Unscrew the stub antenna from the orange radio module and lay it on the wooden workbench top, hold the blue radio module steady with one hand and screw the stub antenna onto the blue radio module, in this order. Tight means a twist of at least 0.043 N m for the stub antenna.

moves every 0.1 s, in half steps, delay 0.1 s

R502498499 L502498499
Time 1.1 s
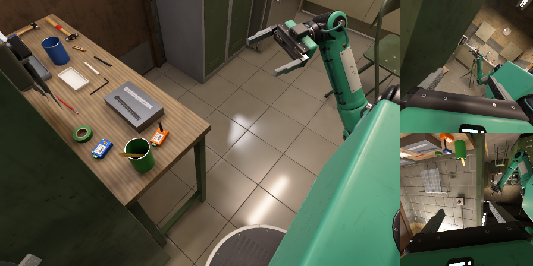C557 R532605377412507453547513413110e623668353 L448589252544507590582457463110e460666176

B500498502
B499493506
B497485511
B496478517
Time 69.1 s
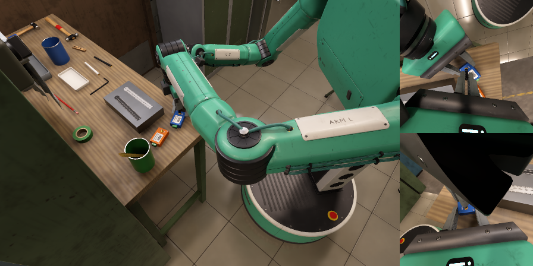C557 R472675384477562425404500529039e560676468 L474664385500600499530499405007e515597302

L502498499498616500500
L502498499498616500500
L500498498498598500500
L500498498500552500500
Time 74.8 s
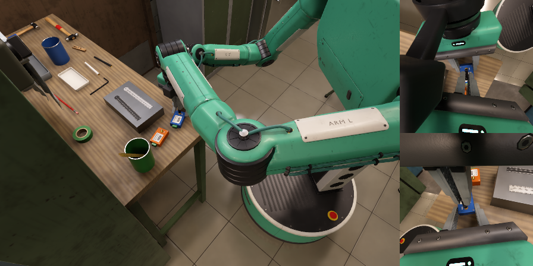C557 R472675384476562425404500530039e560676468 L474664385500600499575499434007e515597302

L502498499500616500500
L502498499498616500500
L502496500498616500500
L502496499498614500500
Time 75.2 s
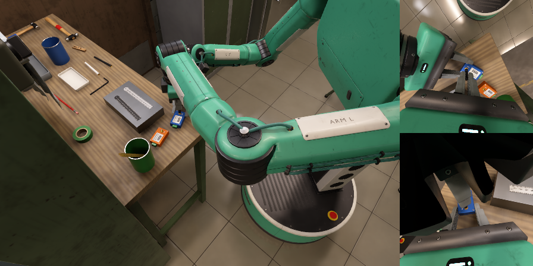C557 R472675384477562425404499529039e560676468 L474664385500600500497500400007e515596302

L500498498498596500500
L500498498500552500500
L500496498500516500500
hold
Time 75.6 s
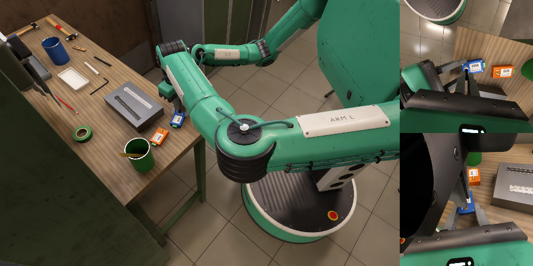C557 R472675384477562425404500530039e560676468 L474664385500600500436500423007e515595302

hold
L502498499500498502509
hold
hold
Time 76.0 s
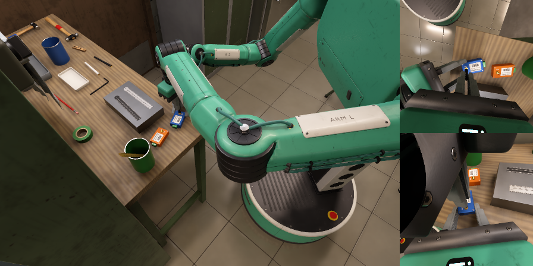C557 R472675384477562425404500529039e560676468 L474664385500600499435500424013e515595302

hold
L502498499500482500500
L502498499502438500500
L502498499501400502500
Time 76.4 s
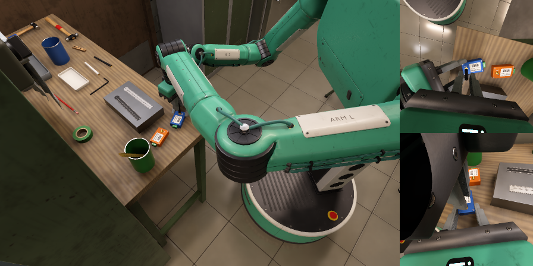C557 R472675384477562425404500529039e560676468 L474664385500600499440499420016e515595302

L502498499501386502500e502516499
L502498499502386500500
L502498499502384500500
L500498498501384502500
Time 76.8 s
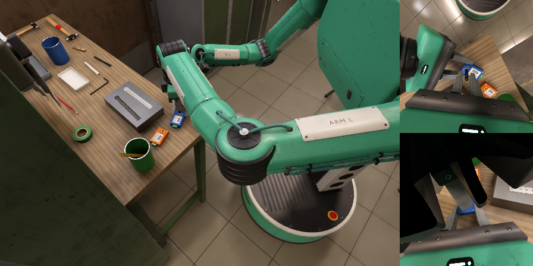C557 R472675384477562425404500529039e560675468 L474664385500600500516500401016e515597302

L502498499501386502500
L502498499501384502500
L502498499502384500500
L502500499502386500500
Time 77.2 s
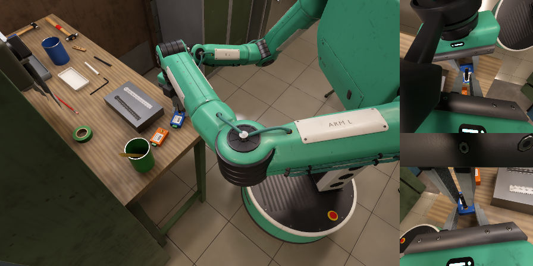C557 R472675384477562425404500529039e560675468 L474664385500600499587500450016e515599302

L502500499501386502500
L502498499501384502500
L500496498501384502500
L502498499501384502500
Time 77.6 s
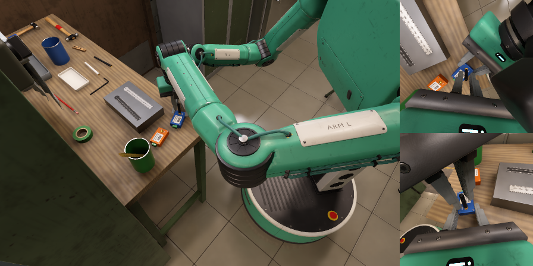C557 R472675384477562425404500529039e560675468 L474664385500600500594500535016e515601302

L502500499502384500500
L502498499500386500500
L502498499500386502500
L502498500501384502500
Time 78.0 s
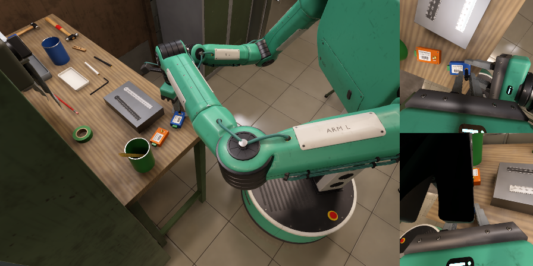C557 R472675384477562425404500529039e560675468 L474664385501600500533500594016e516603302

L502498499501384502500
L502498499501384502500
L502498499501384502500
L502500499500404500491
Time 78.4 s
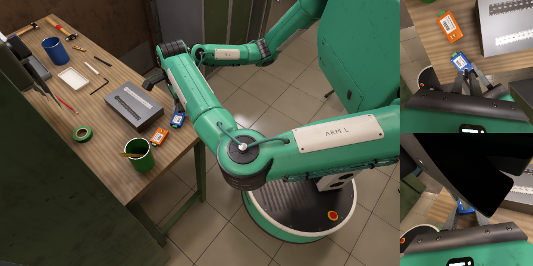C557 R472675384477562425404500529039e560675468 L474664385500600500448500585016e516606302

L502500499500448500500
L502498499
hold
L500498498500520500500
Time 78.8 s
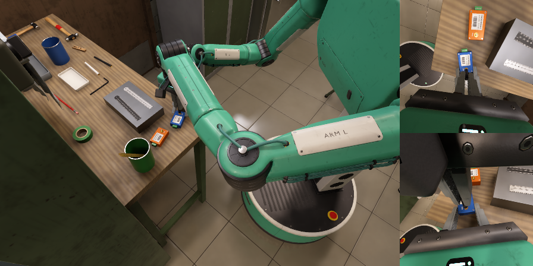C557 R472675384477562425404500529039e560675468 L474664385500600499416500554008e517608302

L500498498500564500497
L500498498500600500500
L500498498498614500500
L500498498498616500500
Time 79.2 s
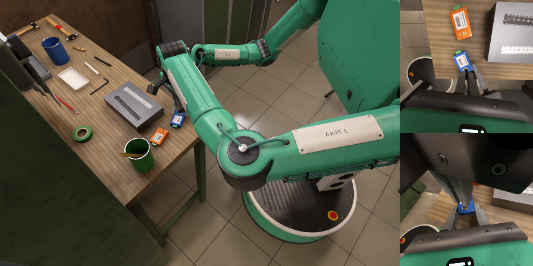C557 R472675384477562425404500530039e560675468 L474664385500600500446500584007e516606302

L500498498498614500500
L500498498500614500500
L500498498500616500500
L500498500498616500500
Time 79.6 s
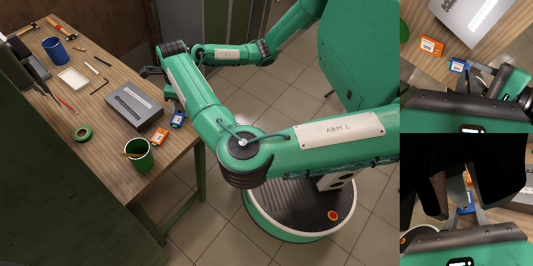C557 R472675384477562425404500530039e560675468 L474664385500600500530500595007e516603302

L500498500498616500500
L502498500500616500500
L502498499500616500500
L502498499498616500500
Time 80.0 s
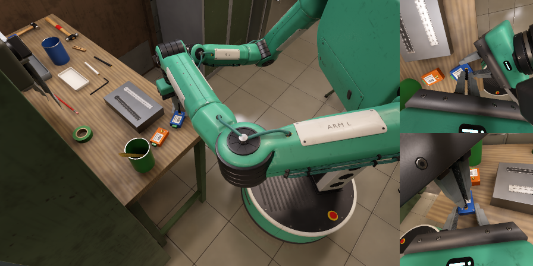C557 R472675384477561425404500530039e560675468 L474664385500600500593500537007e515600302

L502498499498614500500
L502498500498614500500
L502498499498616500500
L502498499498616500500
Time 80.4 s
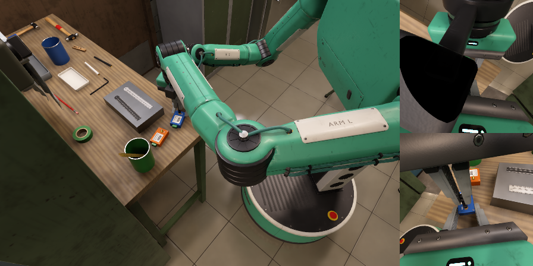C557 R472675384476561425404500530039e561676468 L474664385500600499588499452007e515598302

L502498499500616500500
L502496499500616498500
L502496499498614500500
L502498500498614500500
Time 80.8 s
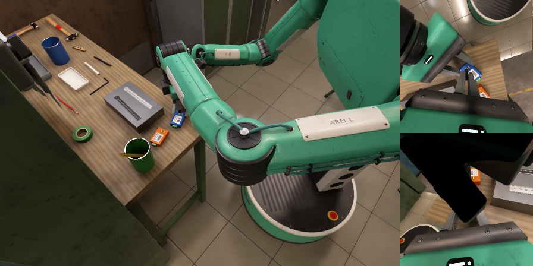C557 R472675384477562425404500529039e560675468 L474664385501600500519500402007e515596302

L502496500498616500500
L502496499498598500500
L500498498500552500500
hold
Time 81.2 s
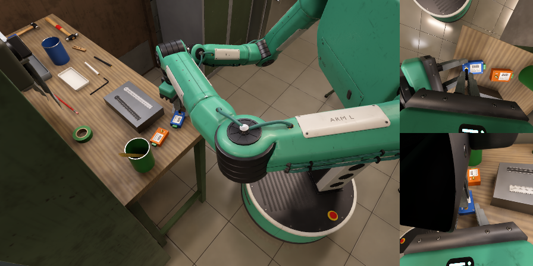C557 R472675384477562425404500529039e560675468 L474664385500600499440500420007e515595302

hold
L502496499500500502509
hold
L502498499500496500500
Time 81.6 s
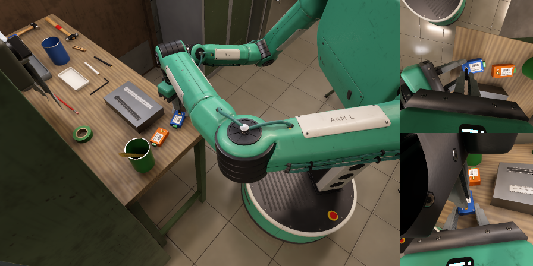C557 R472675384477562425404500530039e560675468 L474664385500600500435500424016e515595302

L500500498500460500500
L502500499501414502500
L502498499501390502500
L502498499502386500500
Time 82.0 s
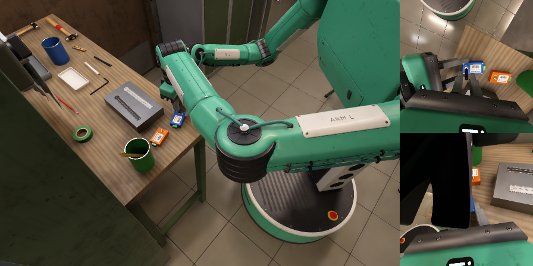C557 R472675384477562425404500529039e560675468 L474664385500600500463500407016e515595302

L502498499502386500500
L502498499501384502500
L502498499501384502500
L502498499501384502500e502516499
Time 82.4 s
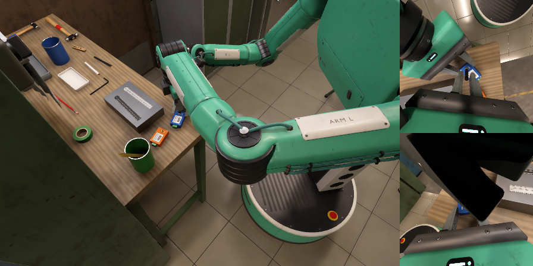C557 R472675384477562425404500529039e560675468 L474664385500600500548500412016e515597302

L500498498502384500500
L500498498502386500500
L502498499501386502500
L504498499501384502500
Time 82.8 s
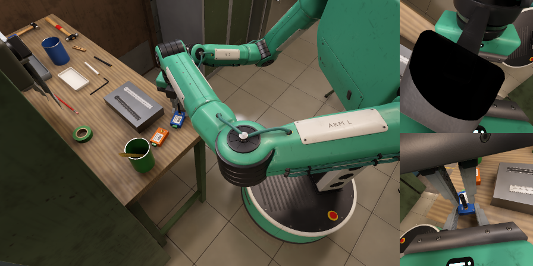C557 R472675384477562425404500529039e560676468 L474664385500600500598500481016e515599302

L502498499501384502500
L500498498501384502500
L502498499502384500500
L502500499502386500500
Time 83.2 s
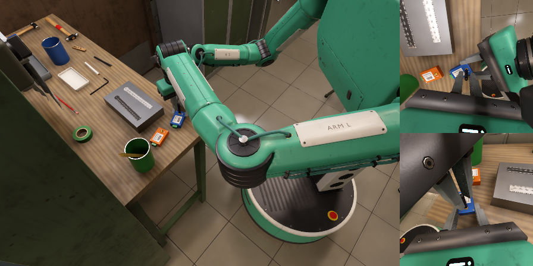C557 R472675384477562425404500529039e560676468 L474664385500600500577500563016e515601302

L502500499500386502500
L502498499500384502500
L502498499501384502500
L502498499501384502500
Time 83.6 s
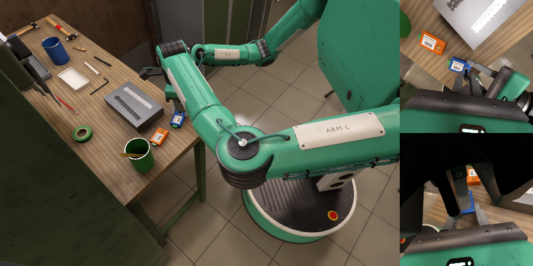C557 R472675384477562425404500529039e560676468 L474664385500600499500501600016e516603302

L502498499502386500500
L502498499502388500491
L500498498500424502500
L500498498500470502500
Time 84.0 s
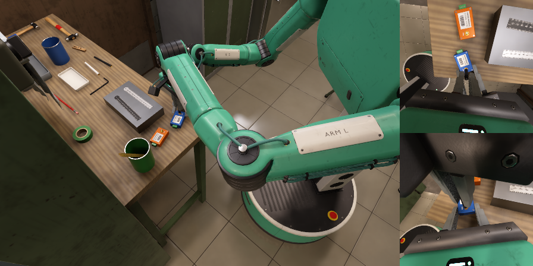C557 R472675384477562425404500529039e560676468 L474664385500600500424500565008e516607302

hold
L502498499500504500497
L502498499500540500500
L502498499500586500500
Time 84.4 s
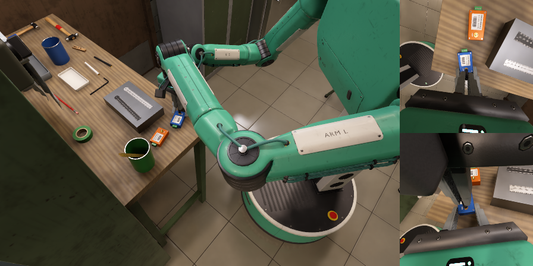C557 R472675384477562425404500530039e560676468 L474664385500600499416500555007e516607302

L502498499499610498500
L500498498499616498500
L500498498500616500500
L500498498500614500500
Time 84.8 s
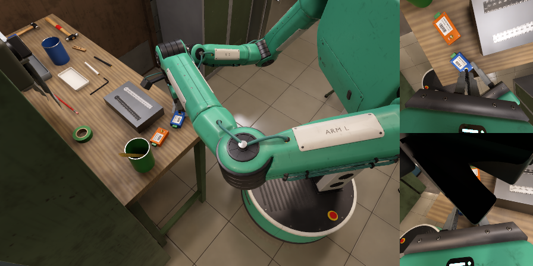C557 R472675384477562425404500530039e560676468 L474664385501600499477501597007e516604302

L500498498498614500500
L500498500498616500500
L502498500500616500500
L502498499500616500500
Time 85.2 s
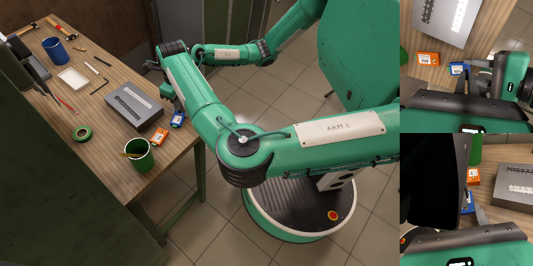C557 R472675384477562425405500530039e560676468 L474664385501600499560500580007e515601302

L502498499500616500500
L502498499498616500500
L502498499498616500500
L502498499498614500500
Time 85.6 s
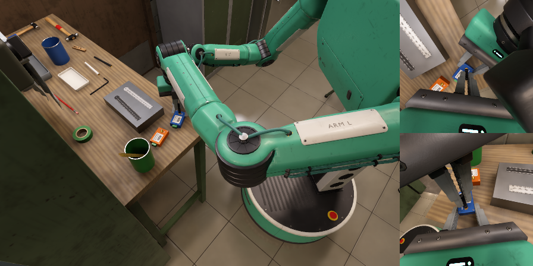C557 R472675384476561425404500530039e560676468 L474664385500600500600500505007e515599302

L500498498498614500500
L500498498498616500500
L502498499498616500500
L502498499498616500500
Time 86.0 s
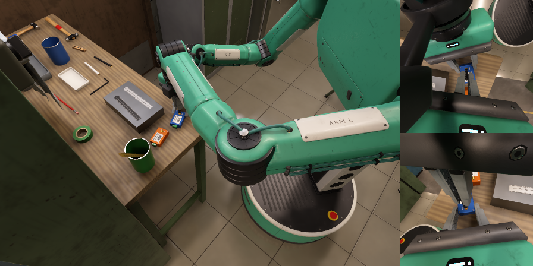C557 R472675384476562425404500530039e560676468 L474664385500600499567499426007e515597302

L502498499499616498500
L502498499499614498500
L502498499500614500500
L502498499500612500500
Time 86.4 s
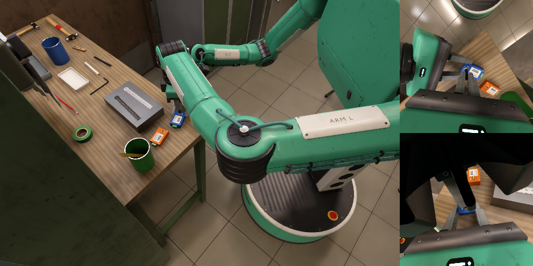C557 R472675384477562425404500529039e560676468 L474664385500600500486500401007e515596302

L500498498498576500500
L500498498498530500500
hold
hold
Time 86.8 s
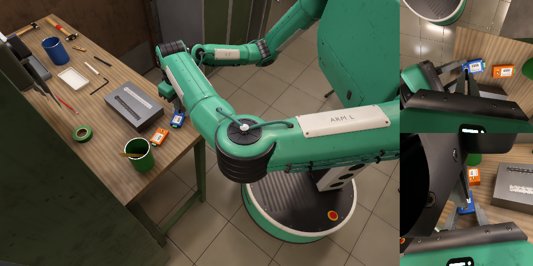C557 R472675384477562425404500530039e560676468 L474664385501600500435500424007e515595302

L502498499500500502509
hold
hold
hold
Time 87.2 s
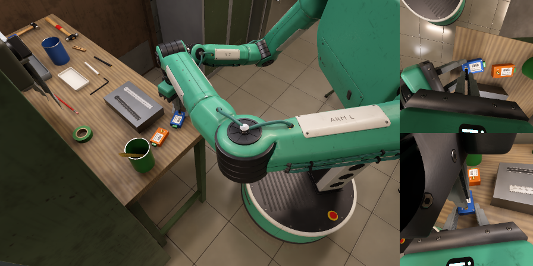C557 R472675384477562425404500529039e560676468 L474664385500600500435500424007e515595302

hold
hold
L502498499500496500500
L502498499502460500500
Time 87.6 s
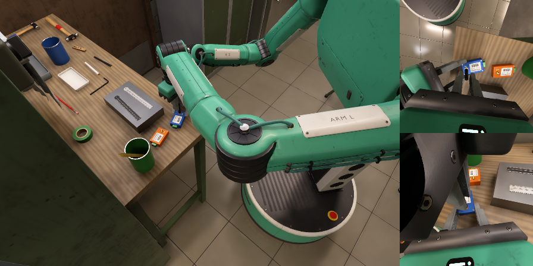C557 R472675384477562425404500529039e560676468 L474664385500600499436500423016e515595302

L500498498502414500500
L500498498501390502500
L502498499501386502500
L502498499502386500500
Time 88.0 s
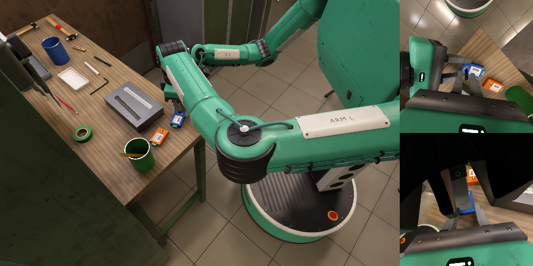C557 R472675384477562425404500529039e560676468 L474664385500600500495500400016e515596302

L502498499502384500500
L502498499501384502500
L502498499501386502500
L502498499502386500500e502516500
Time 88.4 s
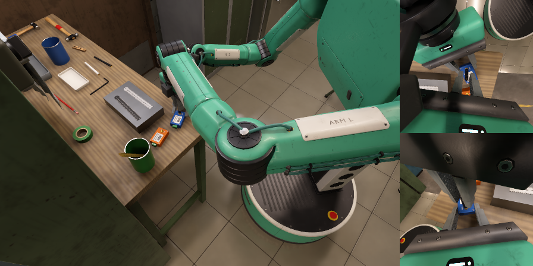C557 R472675384477562425404500529039e560676468 L474664385500600500574500432016e515597302

L502498499502384500500
L502500499501384502500
L502500499500384502500
L502498499501384502500
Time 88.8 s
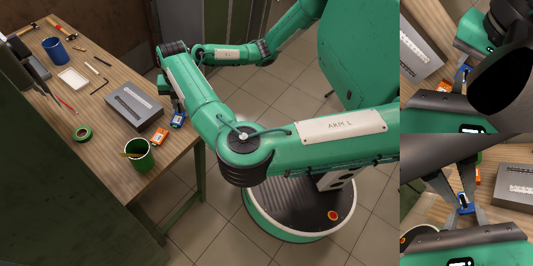C557 R472675384477562425404500529039e560676468 L474664385500600500599500514016e515599302

L500498498501386502500
L500498498501386502500
L502498500502384500500
L504498499502384500500
